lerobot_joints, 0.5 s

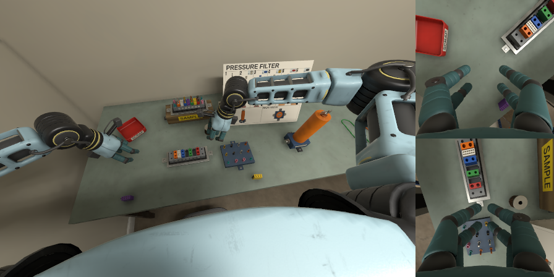R joints 94 46 -106 116 -91 62 -101, 423 -94 142, 5 25 -97, 98 -19 0, 9, tips 19 -13 131, 19 12 131, -19 12 131, -19 -13 131. L joints 96 78 -110 128 -100 61 -84, 412 245 142, 20 -20 -96, -70 -71 0, 48, tips 19 32 131, 19 -32 131, -19 -32 132, -19 32 131. Torso joints 792. Base. Head -11 58. Camera 121 -13 618, 51 -10 -85, -19 -98 0
{"right_j1.pos": 93.7, "right_j2.pos": 46.3, "right_j3.pos": -106.0, "right_j4.pos": 115.5, "right_j5.pos": -90.6, "right_j6.pos": 62.4, "right_j7.pos": -100.9, "right_grip.pos": 8, "right_thumb_x.pos": 18.6, "right_thumb_y.pos": -12.7, "right_thumb_z.pos": 131.4, "right_index_x.pos": 18.6, "right_index_y.pos": 12.5, "right_index_z.pos": 131.1, "right_middle_x.pos": -18.6, "right_middle_y.pos": 12.3, "right_middle_z.pos": 130.9, "right_ring_x.pos": -18.6, "right_ring_y.pos": -12.8, "right_ring_z.pos": 131.3, "left_j1.pos": 96.2, "left_j2.pos": 78.3, "left_j3.pos": -110.1, "left_j4.pos": 127.9, "left_j5.pos": -99.7, "left_j6.pos": 61.5, "left_j7.pos": -83.7, "left_grip.pos": 43, "left_thumb_x.pos": 18.6, "left_thumb_y.pos": 31.9, "left_thumb_z.pos": 131.2, "left_index_x.pos": 18.6, "left_index_y.pos": -32.0, "left_index_z.pos": 130.9, "left_middle_x.pos": -18.6, "left_middle_y.pos": -31.7, "left_middle_z.pos": 131.5, "left_ring_x.pos": -18.6, "left_ring_y.pos": 31.6, "left_ring_z.pos": 131.4, "t1.pos": 792.4, "forward.pos": 0.0, "left.pos": 0.0, "turn_left.pos": 0.0, "pan.pos": -10.9, "tilt.pos": 58.2}

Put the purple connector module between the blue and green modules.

{"right_j1.pos": 93.9, "right_j2.pos": 68.6, "right_j3.pos": -106.4, "right_j4.pos": 117.0, "right_j5.pos": -89.3, "right_j6.pos": 64.5, "right_j7.pos": -111.7, "right_grip.pos": 9, "right_thumb_x.pos": 18.6, "right_thumb_y.pos": -12.9, "right_thumb_z.pos": 131.5, "right_index_x.pos": 18.6, "right_index_y.pos": 12.8, "right_index_z.pos": 131.5, "right_middle_x.pos": -18.6, "right_middle_y.pos": 12.4, "right_middle_z.pos": 130.8, "right_ring_x.pos": -18.6, "right_ring_y.pos": -12.9, "right_ring_z.pos": 131.3, "left_j1.pos": 92.3, "left_j2.pos": 80.9, "left_j3.pos": -108.7, "left_j4.pos": 139.8, "left_j5.pos": -120.4, "left_j6.pos": 71.2, "left_j7.pos": -22.2, "left_grip.pos": 43, "left_thumb_x.pos": 18.6, "left_thumb_y.pos": 31.7, "left_thumb_z.pos": 131.0, "left_index_x.pos": 18.6, "left_index_y.pos": -32.1, "left_index_z.pos": 130.9, "left_middle_x.pos": -18.6, "left_middle_y.pos": -31.8, "left_middle_z.pos": 131.4, "left_ring_x.pos": -18.6, "left_ring_y.pos": 31.0, "left_ring_z.pos": 131.4, "t1.pos": 792.4, "forward.pos": -0.2, "left.pos": -0.2, "turn_left.pos": 0.0, "pan.pos": -10.9, "tilt.pos": 58.2}
